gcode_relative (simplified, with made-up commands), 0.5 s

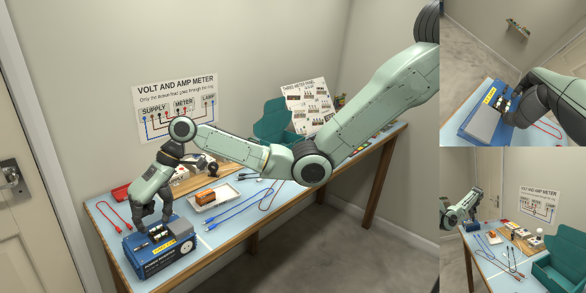R 518 493 99, 0 1 -100, 9 100 1, 25, tips 20 25 149, 20 86 150, 8 52 87, -13 49 79. Base. Camera 7 727 572, 66 -62 -43, -69 -72 -2

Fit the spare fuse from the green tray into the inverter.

G91 G1 X0.5 Y-0.3 Z3.0 A0.0 B0.0 C0.0 S19.9
M100 (thumb) 0.2 5.2 0.0
M100 (index) 0.3 -3.6 0.0
M100 (middle) 0.0 -0.2 1.2
